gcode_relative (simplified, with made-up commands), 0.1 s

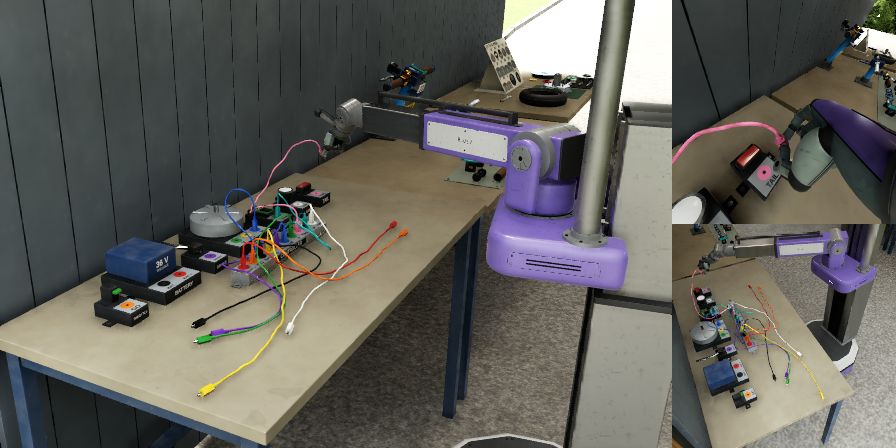R 741 -495 161, 45 5 -89, 12 -99 1, 0, tips 16 37 103, 20 60 105, 7 32 70, -8 29 63, -17 31 56. Base. Camera 38 1626 805, 27 -89 -37, -95 -30 1

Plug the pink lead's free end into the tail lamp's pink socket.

G91 G1 X-11.1 Y-3.4 Z2.0 A-3.5 B5.3 C4.8 S0.0
M100 (thumb) 1.5 2.2 -1.2
M100 (index) 0.3 -1.0 -1.0
